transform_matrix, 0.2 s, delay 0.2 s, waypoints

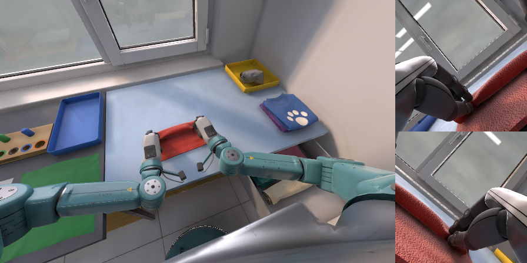R 543 -142 739, 71 9 -70, 70 4 71, 0, tips 15 37 126, 23 50 126, 4 50 127. L 535 22 738, 70 -8 -71, -71 3 -71, 0, tips 15 -39 125, 22 -53 126, 5 -51 126. Base. Head -20 54. Camera 202 -25 1205, 55 -20 -81, -34 -94 0
right matrix: -0.095 0.703 0.705 0.543 0.995 0.042 0.091 -0.142 0.034 0.710 -0.703 0.739; gripper: 0.000; thumb: 0.015 0.037 0.126; index: 0.023 0.050 0.126; middle: 0.004 0.050 0.127
left matrix: -0.082 -0.706 0.703 0.535 -0.996 0.033 -0.083 0.022 0.036 -0.707 -0.706 0.738; gripper: 0.000; thumb: 0.015 -0.039 0.125; index: 0.022 -0.053 0.126; middle: 0.005 -0.051 0.126
base: 0.000 0.000 0.000
head: -0.351 0.951

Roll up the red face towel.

right matrix: -0.090 0.779 0.620 0.543 0.995 0.044 0.089 -0.142 0.042 0.625 -0.780 0.739; gripper: 0.001; thumb: 0.016 0.049 0.122; index: 0.021 0.050 0.126; middle: 0.004 0.050 0.125
left matrix: -0.077 -0.786 0.614 0.535 -0.996 0.038 -0.078 0.022 0.038 -0.617 -0.786 0.740; thumb: 0.016 -0.046 0.122; index: 0.021 -0.049 0.124; middle: 0.005 -0.052 0.125
head: -0.341 0.945
